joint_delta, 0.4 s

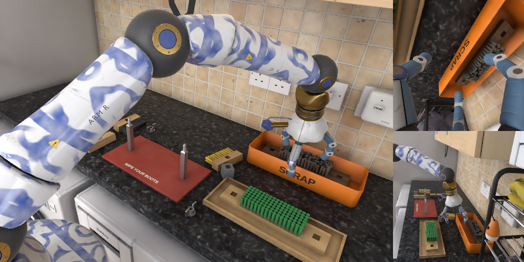R joints 8 50 -31 64 35 58 -41, 673 -237 115, 30 -2 -95, 95 0 30, 101, tips 0 -60 147, 50 29 146, -50 29 147. Torso joints 572. Base. Camera 25 -342 526, 71 48 -51, 59 -81 6

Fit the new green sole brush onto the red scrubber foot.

R475437470628425546491499t500502500i500500500m500500500 B500500500
